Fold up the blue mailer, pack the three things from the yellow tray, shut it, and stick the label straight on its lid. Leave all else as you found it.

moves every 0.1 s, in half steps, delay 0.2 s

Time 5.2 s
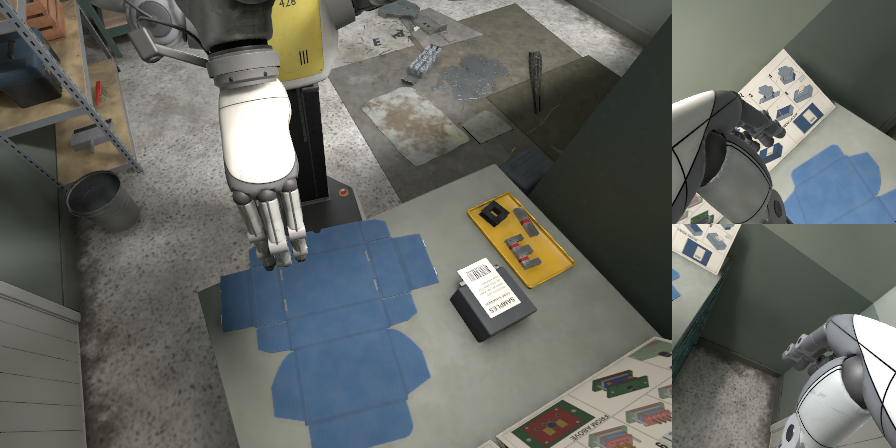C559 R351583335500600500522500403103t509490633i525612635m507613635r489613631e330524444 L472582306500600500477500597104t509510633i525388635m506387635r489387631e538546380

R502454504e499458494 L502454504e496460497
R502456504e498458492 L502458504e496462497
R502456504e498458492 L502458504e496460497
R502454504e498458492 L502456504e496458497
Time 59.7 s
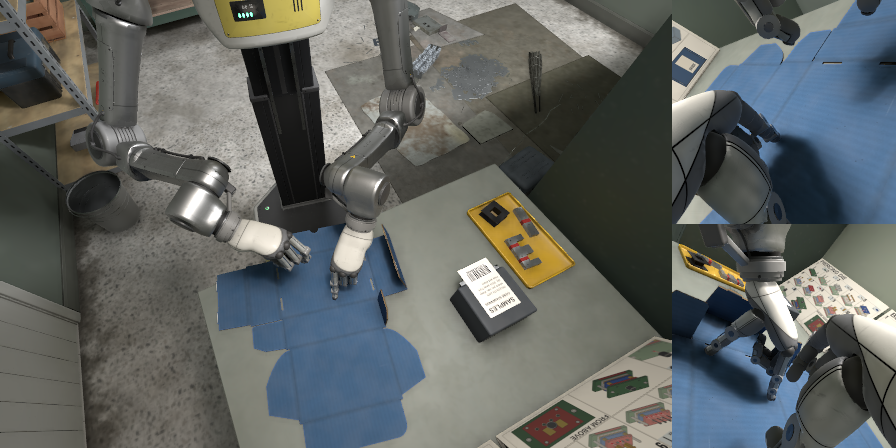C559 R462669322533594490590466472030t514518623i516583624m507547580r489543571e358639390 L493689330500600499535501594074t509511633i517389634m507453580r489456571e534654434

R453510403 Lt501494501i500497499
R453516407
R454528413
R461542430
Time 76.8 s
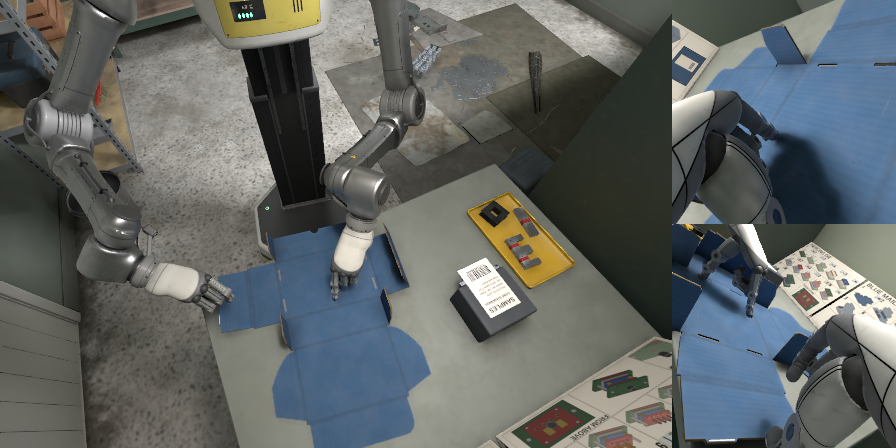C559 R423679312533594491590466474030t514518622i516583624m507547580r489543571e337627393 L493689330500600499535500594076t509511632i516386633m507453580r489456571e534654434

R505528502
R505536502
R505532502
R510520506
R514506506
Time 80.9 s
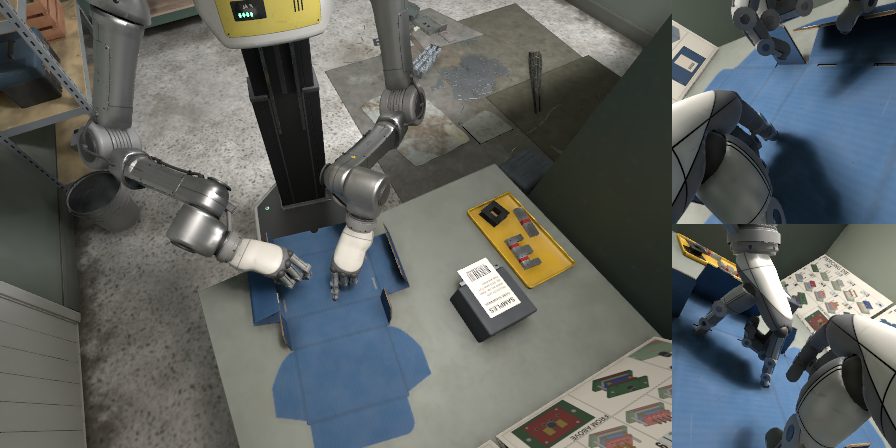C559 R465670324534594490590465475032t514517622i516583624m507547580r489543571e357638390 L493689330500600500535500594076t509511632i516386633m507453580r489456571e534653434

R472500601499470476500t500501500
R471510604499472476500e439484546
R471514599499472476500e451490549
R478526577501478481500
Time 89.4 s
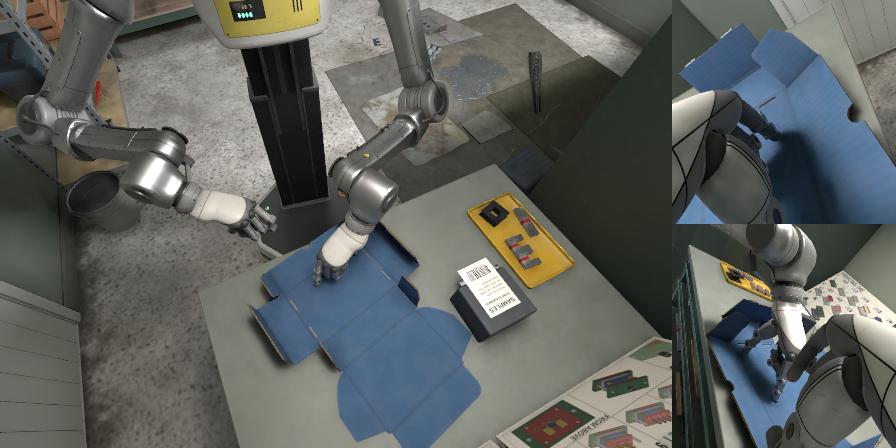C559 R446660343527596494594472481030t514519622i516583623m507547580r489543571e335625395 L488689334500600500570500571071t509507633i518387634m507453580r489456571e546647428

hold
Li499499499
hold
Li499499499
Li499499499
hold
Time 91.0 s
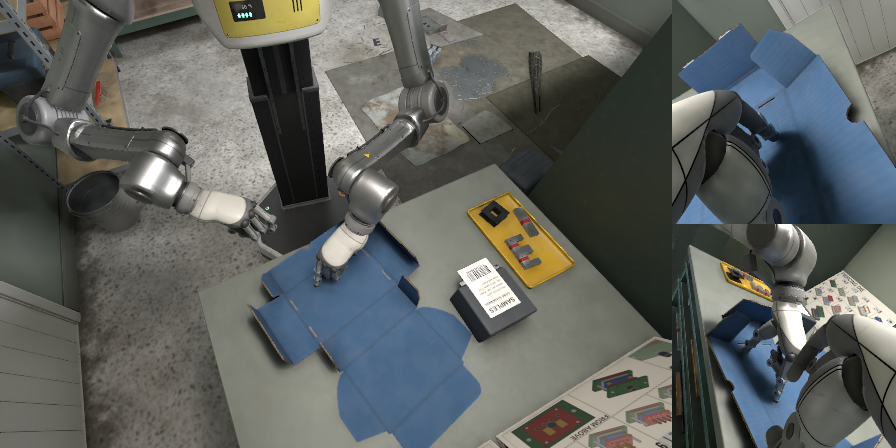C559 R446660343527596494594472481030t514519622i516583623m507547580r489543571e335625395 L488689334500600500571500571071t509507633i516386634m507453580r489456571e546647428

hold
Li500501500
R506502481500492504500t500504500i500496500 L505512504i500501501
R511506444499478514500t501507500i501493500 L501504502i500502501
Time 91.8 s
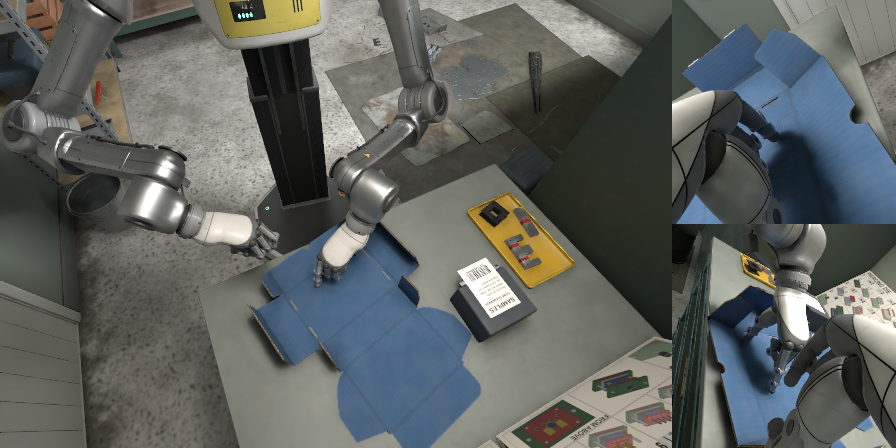C559 R448662327516599498599484502015t516529622i518573624m507547580r489543571e343615375 L489688333497600497565504575072t509508633i516388634m507453580r489456571e545649431

R515504408496464522500t500501500i500498500 L517500493495460503500
R516506406496464522500t500501500i500499500 L516502492496458502500
R516508406496464522500t501506499i501495498m500500498r500500498 L512502493498468501500
R516508407494464523500t500502500i500498500m500500501r500500501 L506502499498484501500
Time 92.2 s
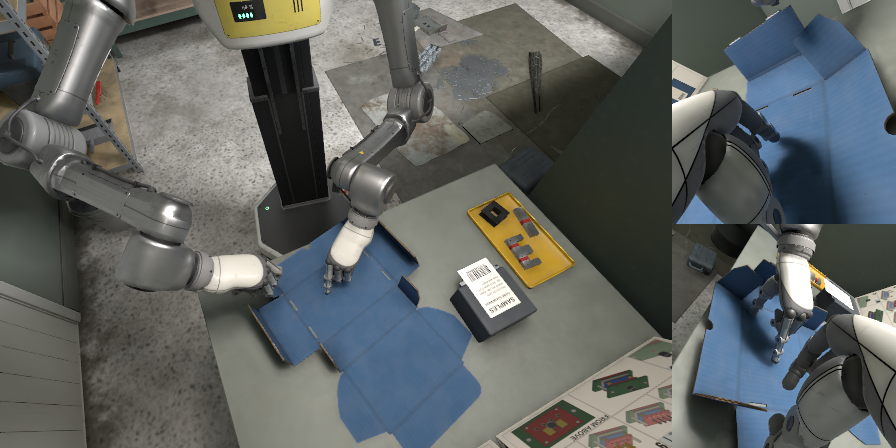C559 R450664307501600498596499528012t516530622i518571623m507547580r489543571e363606358 L492687331496600493542508590071t509508633i516388634m507453580r489456571e537654437

R514514429494472519500i500499500m500500501r500500501
R510526468497486511500t500504499i500496499m500500499r500500499
R504538498498496505500t500500501i500500501m500501500r500500499
R499542507t500504499i500497499m500500499r500500499
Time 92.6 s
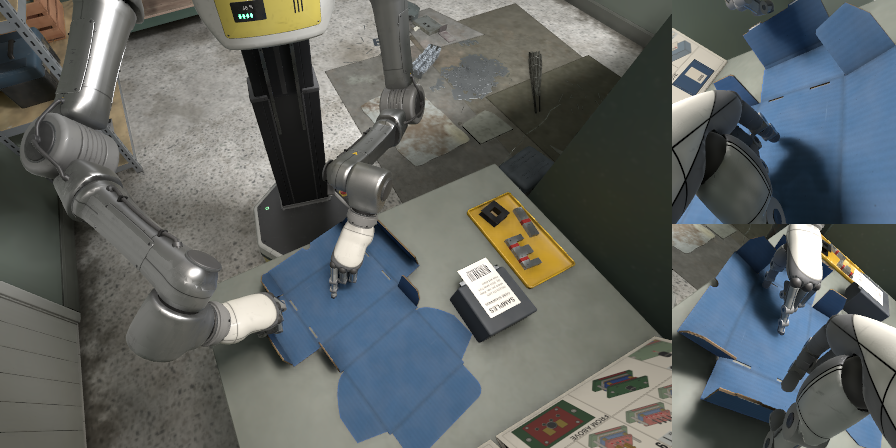C559 R453668293490599496588511546007t517534621i518567622m507547579r489543571e385600349 L493687330497600493536508593071t509508633i516388634m507453580r489456571e534655438

R501534506t500499501i500502501m500500501r500500501
Rt500499500m500500501
hold
hold
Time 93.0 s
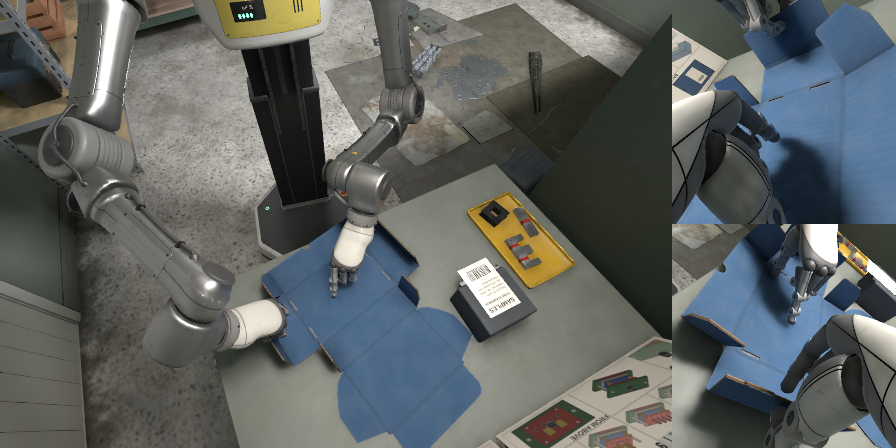C559 R453674293489599495588512546007t517534622i518568623m507547579r489543571e387603350 L493687330497600493536508593071t509508633i516388634m507453580r489456571e534655438

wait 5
Rt500501500i500499500 L501504502
Rt501504500i500495500
L501506502
R501498502498500501500t500504500i500495500
Rt501504500i501495500
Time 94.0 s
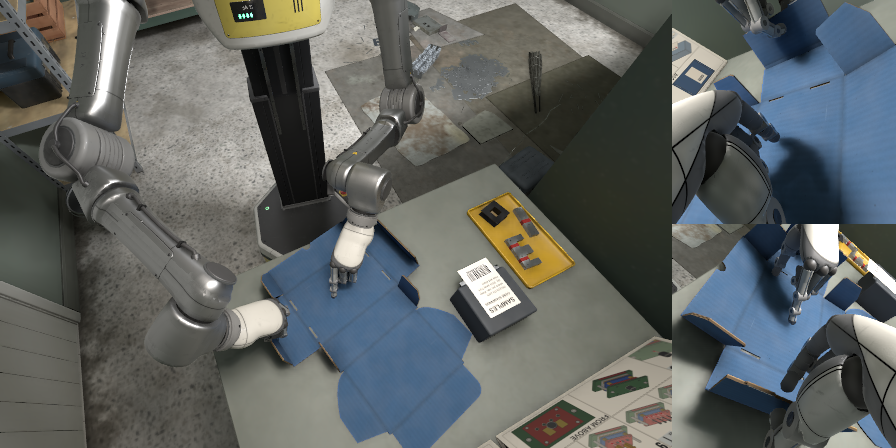C559 R453674293489599495588512546004t517536622i518566624m507547580r489543571e387603350 L493688330497600493536508593072t509508633i516388634m507453580r489456571e534655438

Rt501504500i501495500
R501498502t501504500i501495500
Rt500504500i500495500
Rt500504501i500495500
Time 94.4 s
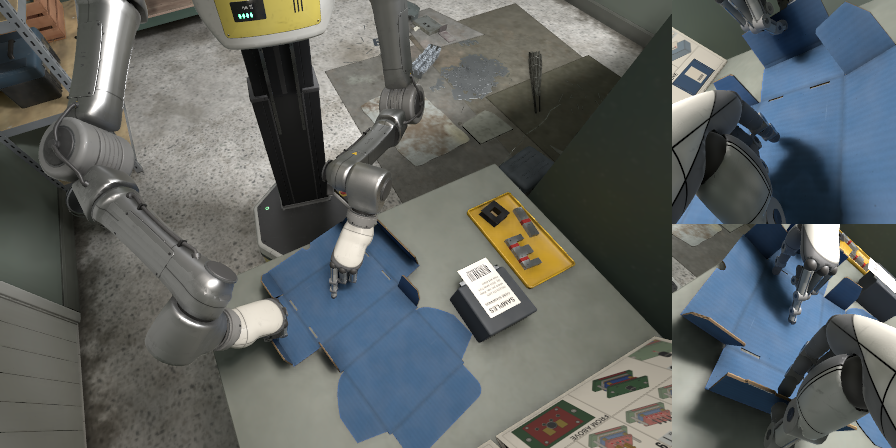C559 R453674293489599494588512546000t518540622i520560624m507547580r489543571e387603350 L493688330497600493536508593072t509508633i516388634m507453580r489456571e534655437

R498498505499500503500t500501500i500498499
R486498516499508503500t500504498i501495497m500500499r500500499
R475498529500516500500t501508496i502492495m500500496r500500497
R466498538500520500500t501509496i502491495 L500506504
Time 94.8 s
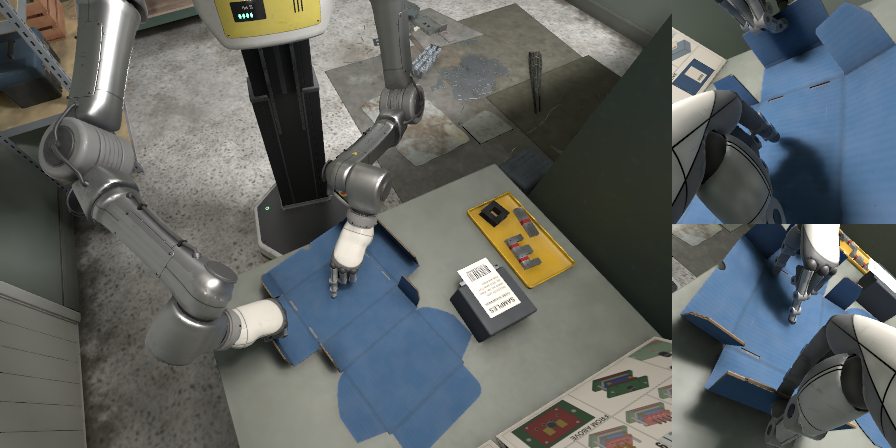C559 R452674294488599494589514544000t518542623i519558624m507547580r489543571e385604350 L493688330497600493536508593072t509509633i516388634m507453580r489456571e534655437

R465498541500520500500t501510496i502490495m500500496r500500497
R467500540500522500500t500509497m500500497r500500497
R470500541500522500500t500509497m500500497r500500497
R472500542502522499500t501509497m500500497r500500497
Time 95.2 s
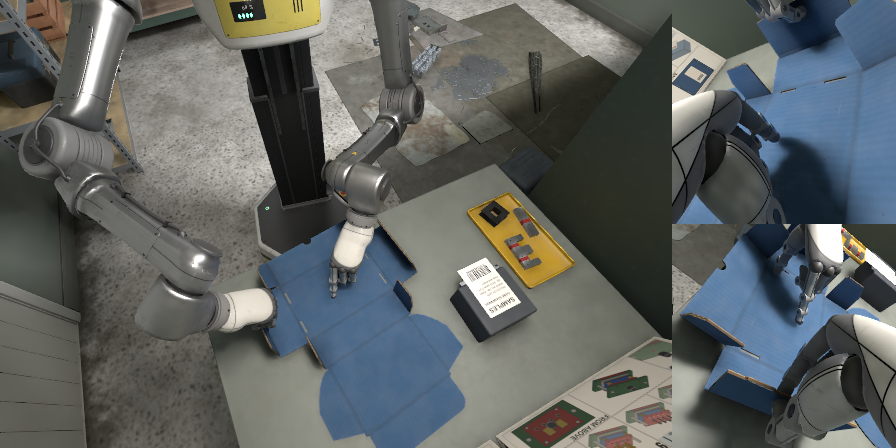C559 R445674302487599495594514531000t518543622i520558624m507547575r489543567e369607355 L492688330497600493536508593072t509509633i516388634m507453580r489456571e534655437

R475498543502520499500
R478498539500518500500t501509496m500500497r500501497
R481498537500516500500
R483500536500516500500t501508496m500500497r500501497e465500519
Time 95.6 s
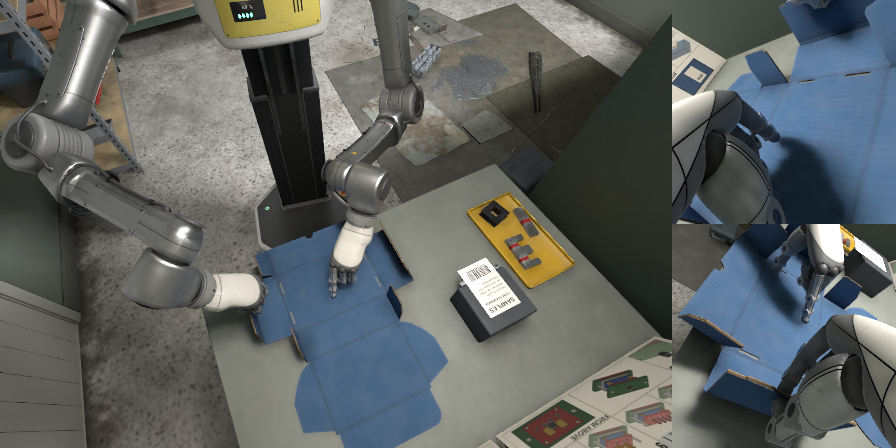C559 R440674310487599498597513518000t518543622i520558624m507547572r489543564e358609362 L492688330497600493535507593072t509509633i516388634m507453580r489456571e534655437

R489500535500516504500e473500517 L503506501498500501500
R512506527499510519500t501508497m500501498r500501499 L506510499500498500500
R540514520499504532500 L509514495504496498500
R555524514498500539500t501508497m500501499r500502499 L512518493505494497500
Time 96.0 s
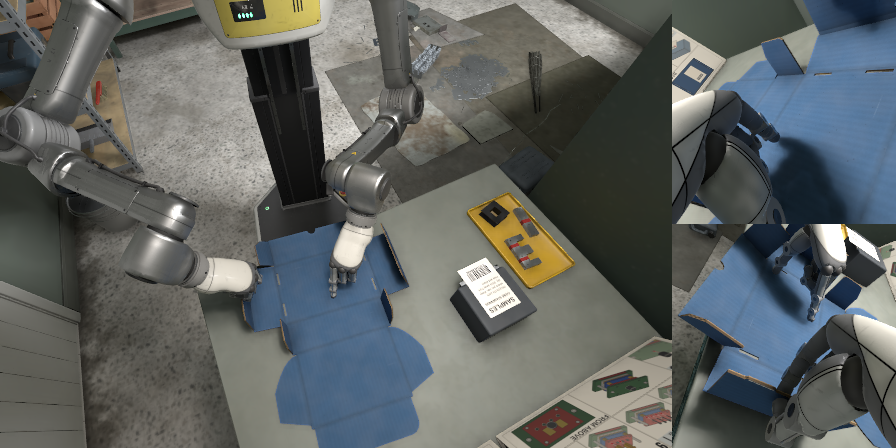C559 R437674317485599499599515507000t518543622i520558624m507547569r489545561e353610365 L492688330497600494535507593072t509509633i516388634m507453580r489456571e533655437

R554532512498500539500 L514520492506494499500e506494486
R547540511497500538500 L512518496
R541544510496500536500t501507498i501493496
R536548508496498527500t500503499i500497498
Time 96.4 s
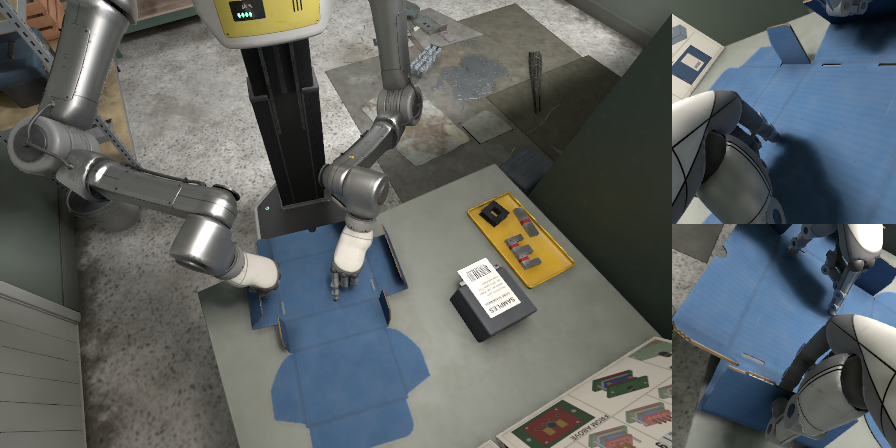C559 R446680319457590498590543506000t518542622i520558625m507548568r489547560e371611358 L493689329499600500531500595074t509511632i517388634m507453580r489456571e533653433

R529548507498498517500t500501500i500499499
R519532506t500501500i500499499
R509512504499500503500t500501500
Rt500501500i500499498
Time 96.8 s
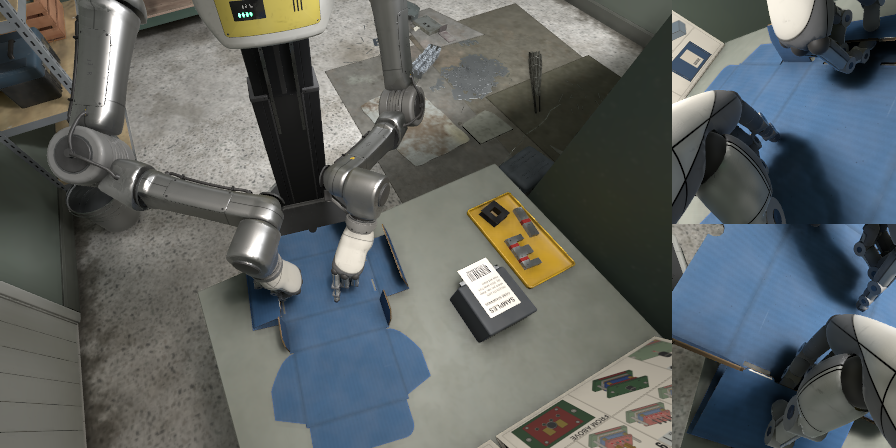C559 R451689320444583496583556505000t518539622i520561626m507548567r489547560e383614356 L494689329499600500531501595074t509511632i517388634m507453580r489456571e533653433

Rt500500499i500501498
Rt500502499i500499497
R496486502502498495500t500499499i500503498m500500501r500499501
R487468500502498490500t499495500i499509498m500499506r500498505
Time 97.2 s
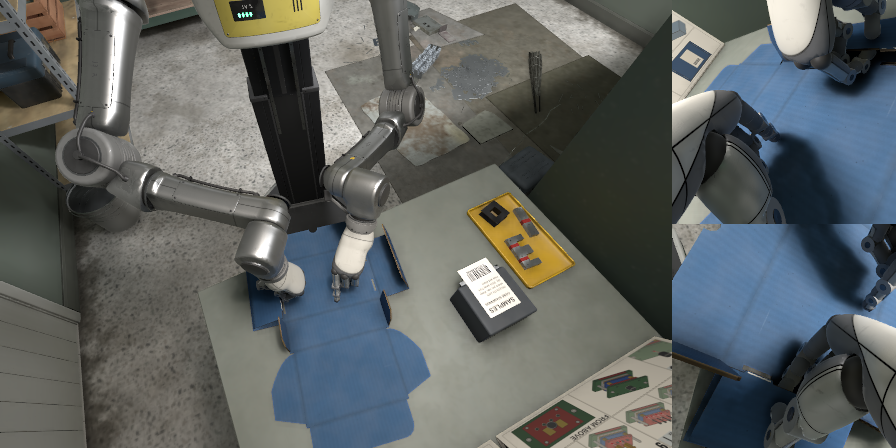C559 R451689320444582496582557505001t518537622i520561625m507548567r489547560e383614356 L494689329499600500531501595074t509511632i517388634m507453580r489456571e533653433

R474450498504498478500t499493500i499510498m500498508r500497507 Li499500500
R467440493505500466500i498506500m500498508r500497507
R472426494504500464500t500499501i499501501m500500506r500499506
R487416498501502472500t499497501i498502501m500501504r500500504
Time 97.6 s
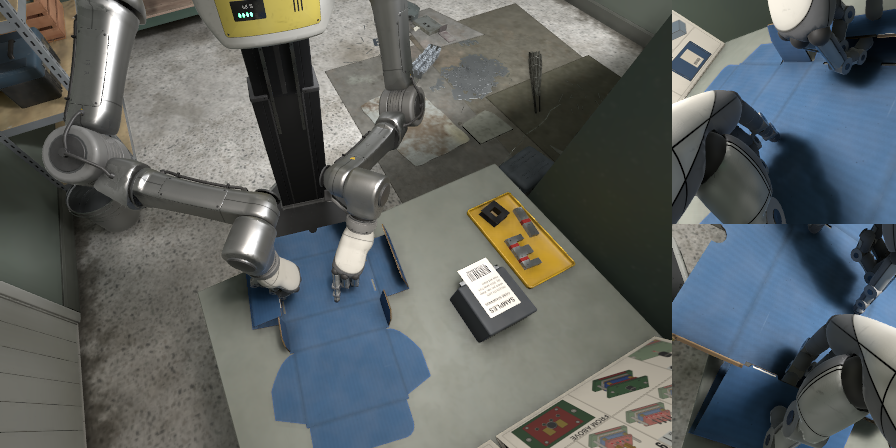C559 R447680320456590497590544507011t517531622i519571623m507546575r489543567e371611358 L494689329499600500531501595074t509511632i516388634m507453580r489456571e533653433

R510430515497512477500t499494500i499506500m500501503
R526456536494524476500t499491500i499509500r500500501
R534480552491534475500t498489500i499510500r500500501
R535488558489540472500
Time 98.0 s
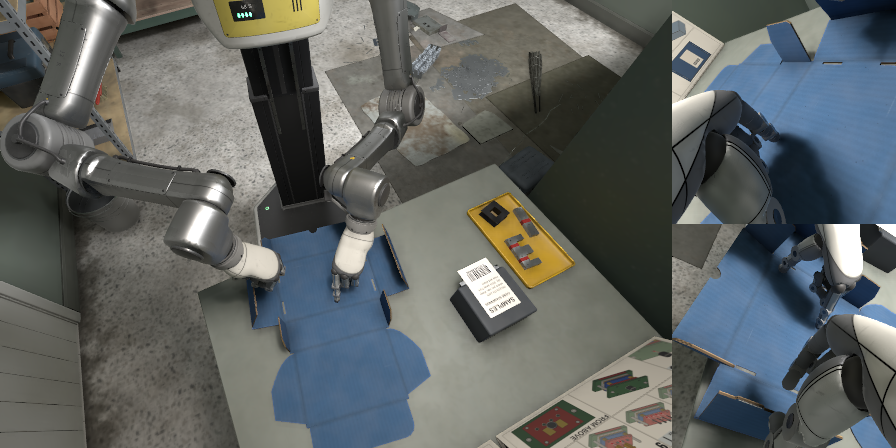C559 R447668322472596497596528501017t516527622i517575623m507547580r489543571e359610361 L494689329499600500531501595074t509511632i516388634m507453580r489456571e533653433

R538492563489542470500t499496500
R538492563489540470500
R538492563489540470500
R537492564489542470500
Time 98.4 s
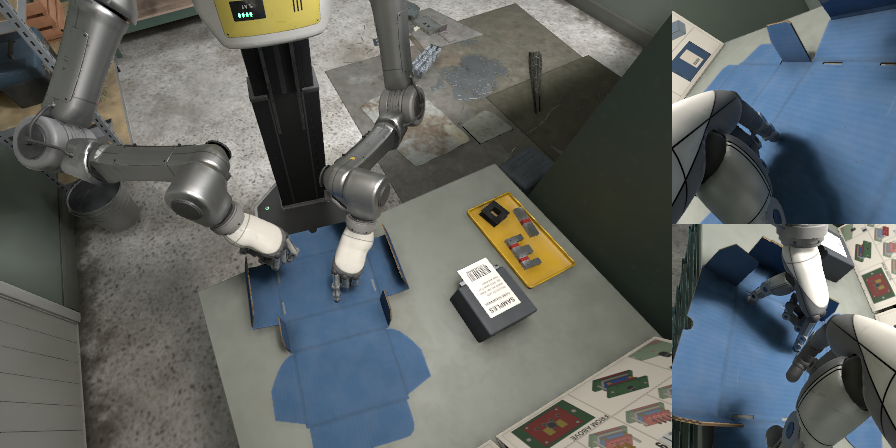C559 R456665335493600494595505470030t514519622i516583624m507547580r489543571e354623374 L494689329499600500531501595074t509510632i516388634m507453580r489456571e534653433

R536494567487542471500
R534494568487542471500
R532498565487542471500
R527504560487542471500
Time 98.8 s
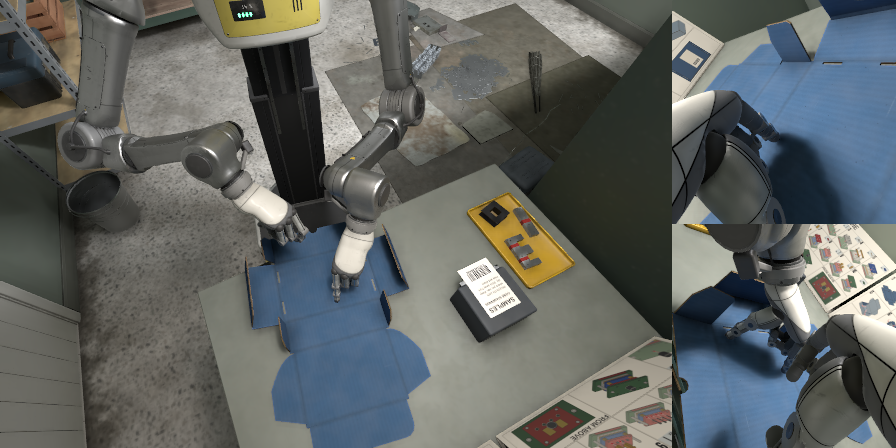C559 R463663348511598485581482444030t514519622i516583624m507547580r489543571e358642395 L494689329499600500531501595074t509511632i516388634m507453580r489456571e533653433

R521530548491530478500
R516562534493518488500
R511584517 L503516501497500499500i500501500
R506586506 L501520502500500500500
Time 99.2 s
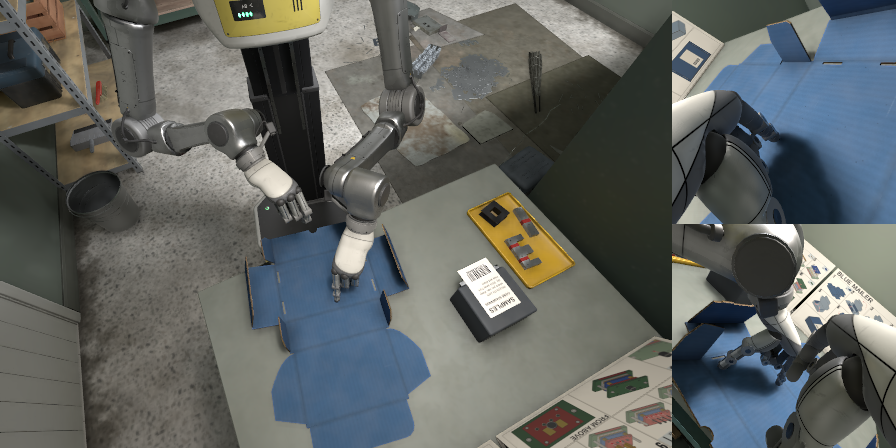C559 R467666356522595476564467430030t514519622i516583624m507547580r489543571e365655421 L494689329499600500531501595074t509510632i516387634m507453580r489456571e533653433

R502572499e499504528 L501522502500500500500
R501556497e500504518 L499524503
R503540496e501504511 L499524503502500499500
R501528497e502504508 L499526503
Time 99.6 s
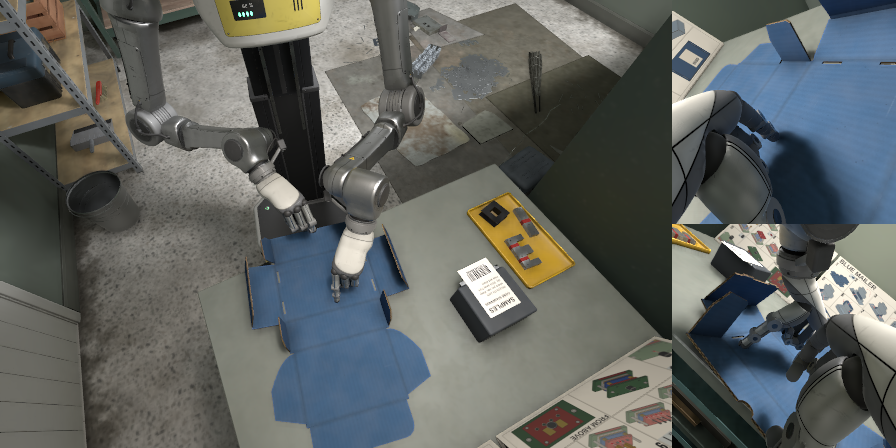C559 R468682357522594474563466430030t514519622i516583624m507547580r489543571e366656429 L494689329500600500531500595074t509511632i516387634m507453580r489456571e533653432

R499514498e501502506 Li501502501
Re499500503
hold
Li502502500
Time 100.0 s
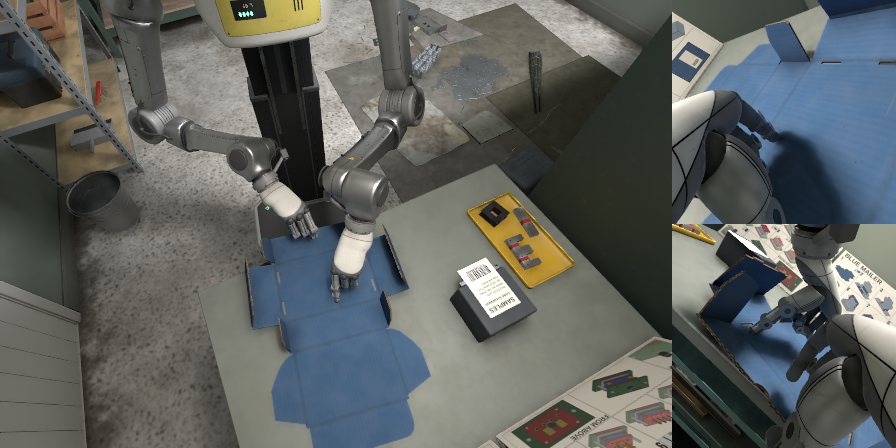C559 R469687357522594474562466430030t514519622i516583624m507547580r489543571e366657430 L493689329500600500532500595075t509511632i515388634m507453580r489456571e533653432

hold
Li502503501
R501500497 Li502505502
R502502495 Li503507502
